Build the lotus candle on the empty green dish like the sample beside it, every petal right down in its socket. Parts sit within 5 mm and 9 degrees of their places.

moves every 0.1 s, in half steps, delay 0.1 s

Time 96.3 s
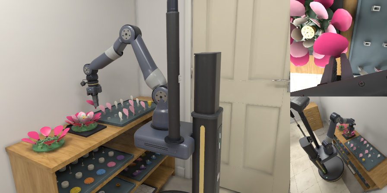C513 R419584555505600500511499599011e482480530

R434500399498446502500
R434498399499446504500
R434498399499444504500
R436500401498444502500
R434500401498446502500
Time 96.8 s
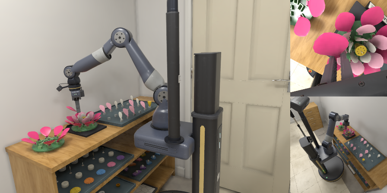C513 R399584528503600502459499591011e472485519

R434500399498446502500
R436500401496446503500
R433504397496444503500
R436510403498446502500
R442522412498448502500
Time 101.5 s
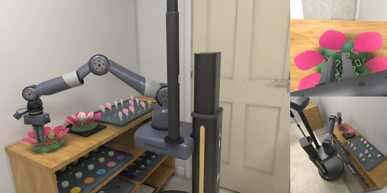C513 R368600481499600500403499522016e446515498

R516436522500504500539
R527456544500512500500
R541470564500520500500
R554484585498528500500
R563492602498534500500
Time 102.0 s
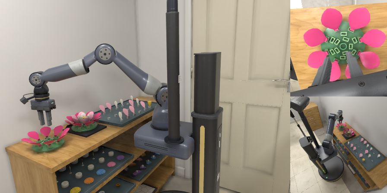C513 R374587492499600500406499533038e453503503

R568496611500536500500
R565498607500536500500
R565498607500536500500
R565498607500536500500
R566498611500536500500
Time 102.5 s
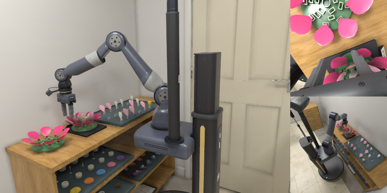C513 R394587524498600499425499566055e469487518

R566498609500536500500
R565498605500534500500
R565498607500536500500
R565500607500536500500
R565500607500536500500
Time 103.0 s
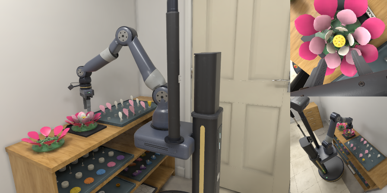C513 R410586551497600499448500586055e478482528

R566498609500536500500
R563498607500534502500
R563500605500534502500
R563498605500536500500
R566498609502536500500
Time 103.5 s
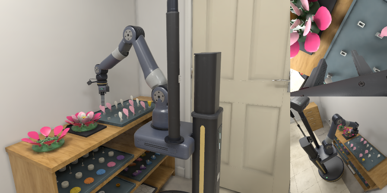C513 R428587580496600499480500598055e487480539

R566500609502536500500
R565500607500536500500
R563498607500536500500
R563500607502536500500
R563500605502534502500
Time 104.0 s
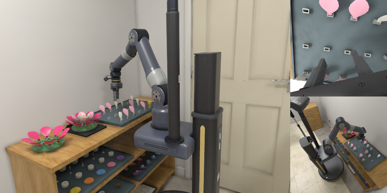C513 R446586610495600500514501599055e493483552

R565502607500534502500
R565506605500536500500
R558512596502534500500
R549518579502530500500
R536518559502522500500
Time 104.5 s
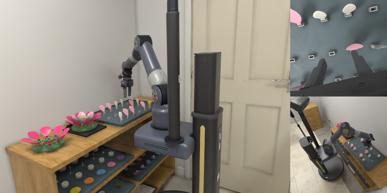C513 R463589638495600502545501589055e498491567

R524516539502516500500
R511508517
hold
hold
hold
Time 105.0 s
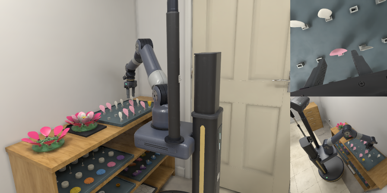C513 R467592645495600503554500584055e500495573

hold
hold
R499498496
hold
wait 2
R500520500500498500500
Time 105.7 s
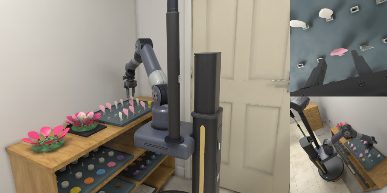C513 R467592644495600503554500584055e500495573

R498542500
R498552500500498498500
R500544498
R500528498
R502514498500500502497
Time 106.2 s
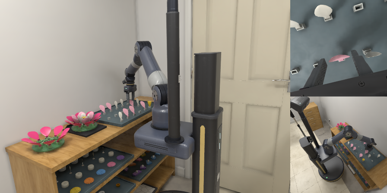C513 R466601645496600503552500585055e498499576

hold
R502500500500500500497
R500498500
R500498498500500500497
hold
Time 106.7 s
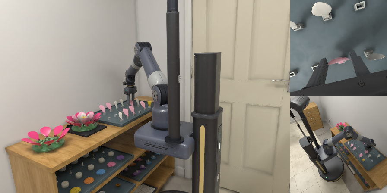C513 R467603645496600503552500585049e498500577

R502496498
R502484500500500500497
R500468500
R500446500
R499430496
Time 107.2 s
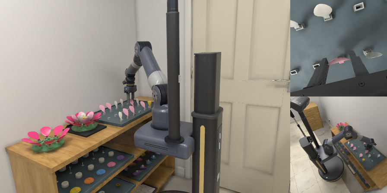C513 R466600645496600503552500585046e498499576

R496414488
R488410476500504500500
R475426455500512502500
R461454435500520502500
R448476413500528502500
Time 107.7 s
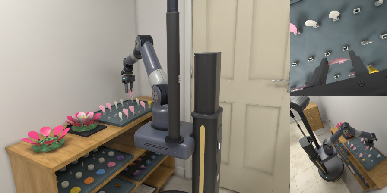C513 R463579640495600503556500583046e500490566

R437490397500534502500
R434496391500536502500
R434498391502536500500
R434498391502536500500
R434498391500536502500
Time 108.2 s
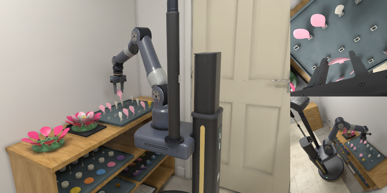C513 R444576610496600507581499559046e495480547

R437500395500536502500
R435500393500536502500
R435498393502536502500
R437498395502536502500
R437500393500538502500
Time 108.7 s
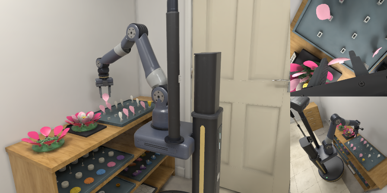C513 R426576581498599510596499529046e490478534

R437500393500538502500
R434500391502536502500
R437498395502536502500
R437498393500536500500
R437498393500536500500
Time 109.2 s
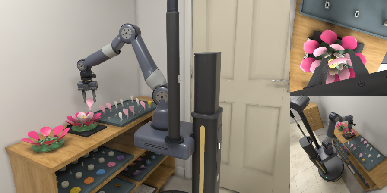C513 R409576554500599513600500498046e482480526

R437500393502536500500
R437500393502536500500
R437502395502536500500
R437508397502536502500
R445516405500534502500
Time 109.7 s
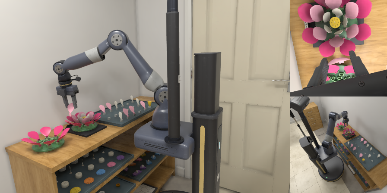C513 R389577522506599514592500462046e464491512

R453524418500530500500
R467524442500522500500
R480520463500516500500
R491510481
hold
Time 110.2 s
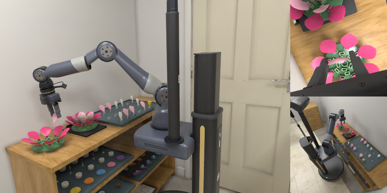C513 R379582505509599513582500443046e455501506

hold
hold
hold
R505498503
hold
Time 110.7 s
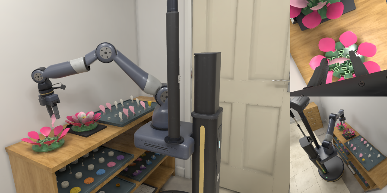C513 R379583505509599513582500442046e454502506

hold
R502498502
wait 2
R505526503498504502500
R505554505496508503500
R503564504
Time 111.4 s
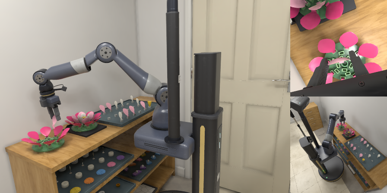C513 R379589505509599512580500440046e454502507

R502558502
R502542502
R502522502
R502512500
R502512500
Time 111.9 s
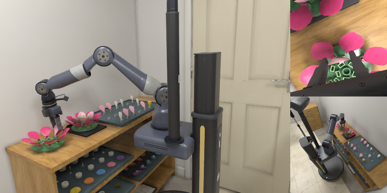C513 R379599506509599511580500439046e451506507

R502514500
R502516502
R502516502
R502514502
R502510500
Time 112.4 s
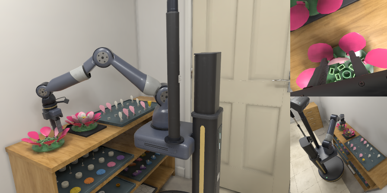C513 R379602506509599511580500440046e450507507

hold
hold
R502502502
R503498504500500500505
hold
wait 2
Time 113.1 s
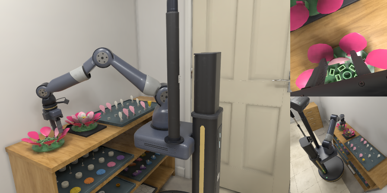C513 R379603506509599511580500440051e450507507

R502494500
R502480500
R502464502
R504452501
R504448501
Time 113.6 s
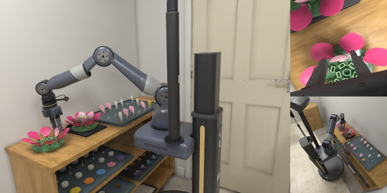C513 R379598506509599511580500440051e451506507

R506452511500498500500
R510458525500494500504
R517470546498486500500
R525480567498476502500
R535490592498466502500
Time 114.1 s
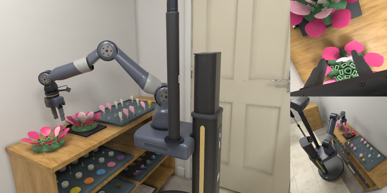C513 R382587513507599511584500446055e456499510

R541494607498460500500
R543498617498456500500
R542498613498456500500
R542498613498456500500
R542498613498456500500
